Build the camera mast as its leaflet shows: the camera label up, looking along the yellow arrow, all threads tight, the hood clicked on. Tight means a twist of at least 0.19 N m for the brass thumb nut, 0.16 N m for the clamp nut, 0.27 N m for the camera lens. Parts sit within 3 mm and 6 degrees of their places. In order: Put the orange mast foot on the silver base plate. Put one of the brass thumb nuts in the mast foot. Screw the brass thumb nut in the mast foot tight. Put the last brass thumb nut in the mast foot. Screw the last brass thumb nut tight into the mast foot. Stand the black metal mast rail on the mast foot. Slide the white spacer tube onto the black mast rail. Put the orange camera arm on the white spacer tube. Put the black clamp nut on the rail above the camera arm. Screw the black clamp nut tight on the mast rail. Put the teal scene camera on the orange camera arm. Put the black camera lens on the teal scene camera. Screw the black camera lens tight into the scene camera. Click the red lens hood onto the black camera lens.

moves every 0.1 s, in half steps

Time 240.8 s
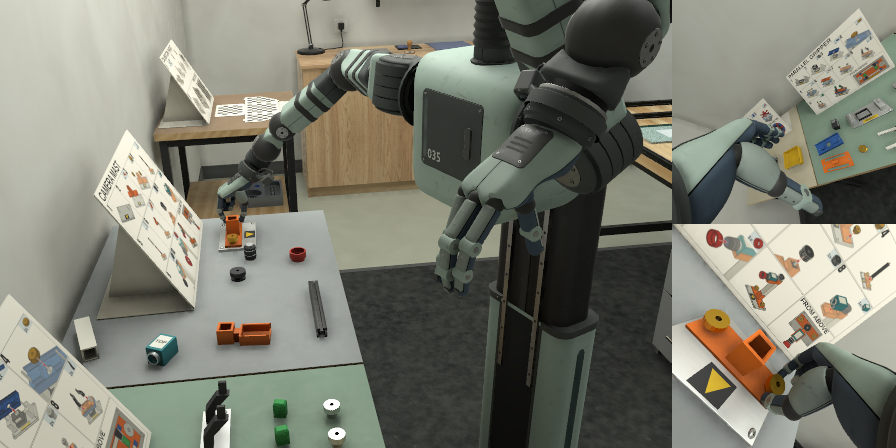C525 R429669632500600500401500488017t514518604i513558605m505537561r492535553e504575620 L531566376501600500587500549081t513510603i518411604m503411605r489410602e547502446

R502500500t485503500i513497500
Rt485507500i514493500
Rt491508500i508492500
Rt501511500i500490499
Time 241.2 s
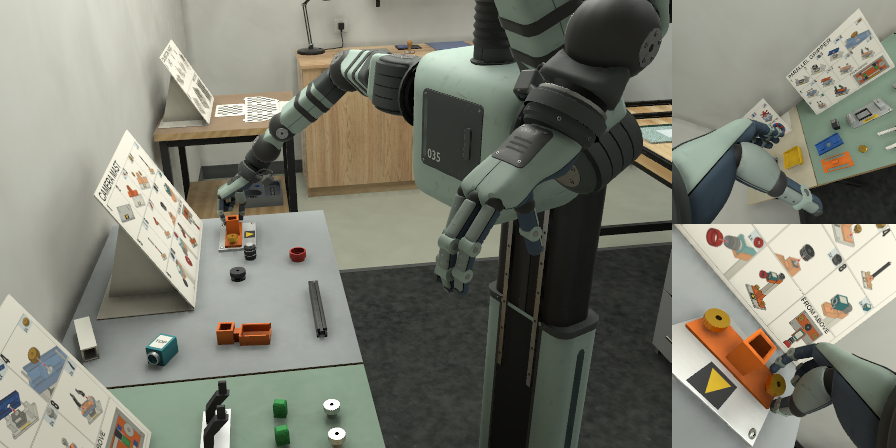C525 R429669632500600500401500488010t498522604i528553605m505537561r492535553e504575619 L531566376501600500587500549081t513510603i518411604m503411605r489410602e547502446

Rt509514499i493487497
Rt511514498i492486495
Rt512508499i494490496
Ri494491496
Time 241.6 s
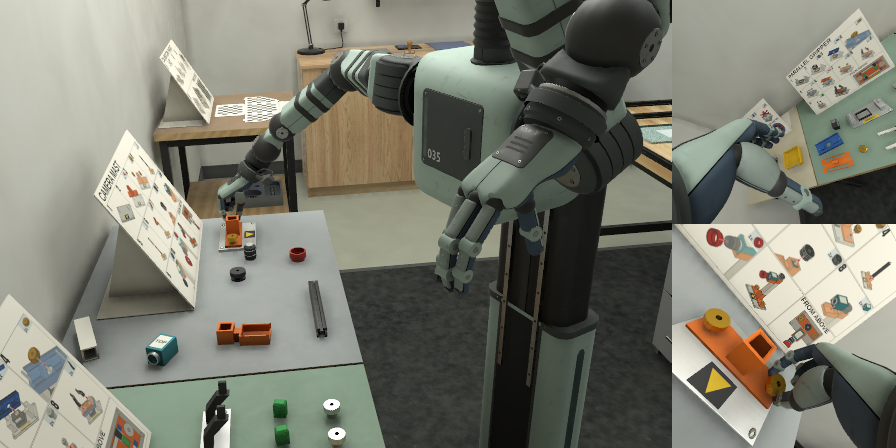C525 R429669632500600500401500488002t501528604i525548605m505537561r492535553e504575620 L531566376501600500587500549081t513510603i518411604m503411605r489410602e547502446

Rt512507498i493491495
Rt512509497i493490495
Rt512510496i493490495
Rt512512496
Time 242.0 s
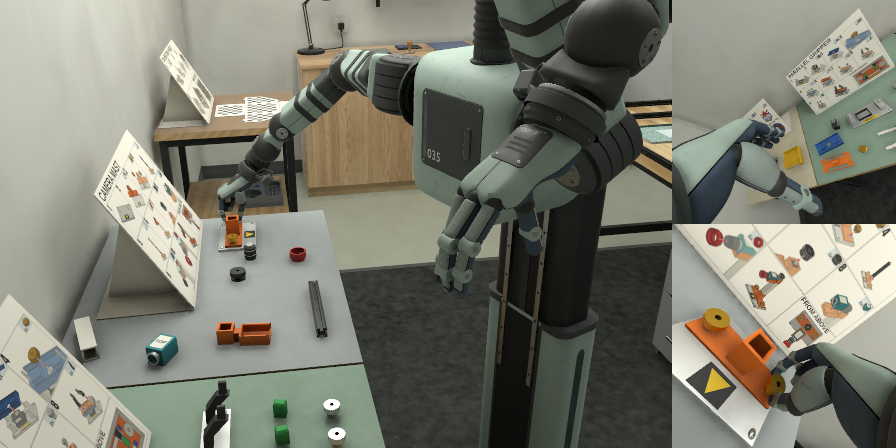C525 R429669632500600500401500488008t506524604i520552605m505537561r492535553e504575620 L531566376501600500587500549081t513510603i518411604m503411605r489410602e547502446

Rt511513496i495488495
Rt509514496
Rt508515496
Rt503498499i498503500
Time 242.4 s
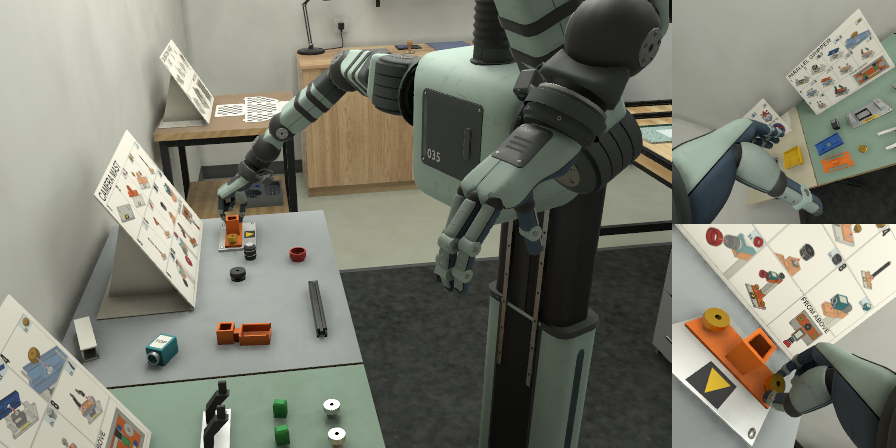C525 R429669632500600500401500488011t513522605i514553605m505537561r492535553e504575620 L531566376501600500587500549081t513510603i518411604m503411605r489410602e547502446

Rt502495499i498506500
Rt499495499i499505500
Rt494497500i505503500
Rt487501500i511498500
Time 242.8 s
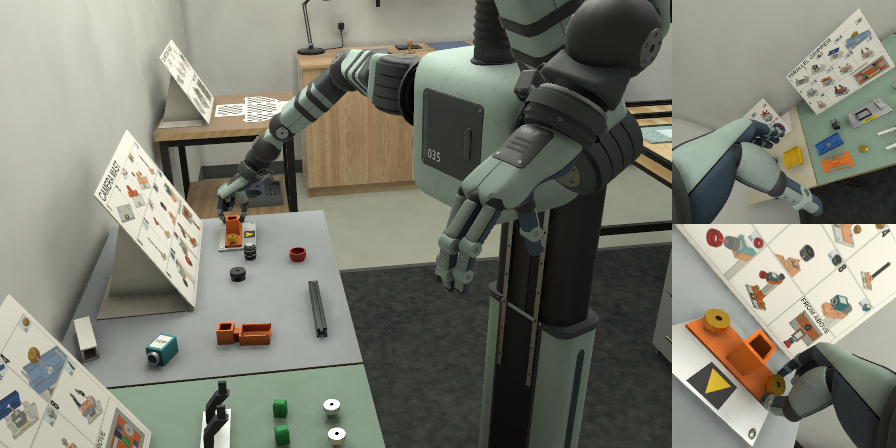C525 R429669632500600500401500488018t513517604i513558605m505537561r492535553e504575620 L531566376501600500587500549081t513510603i518411604m503411605r489410602e547502446

Rt485506500i515494500
Rt488508500i510493500
Rt497510500i503491499
Rt506512499i496488497
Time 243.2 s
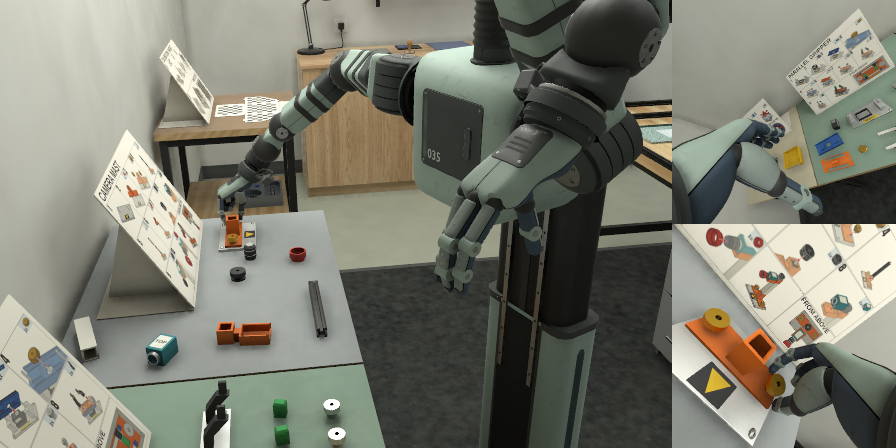C525 R429669632500600500401500488008t498524604i527552605m505537561r492535553e504575620 L531566376501600500587500549081t513510603i518411604m503411605r489410602e547502446

Rt511514499i493486496
Rt512508500i494490497
Rt511507499i493491496
Rt512508499
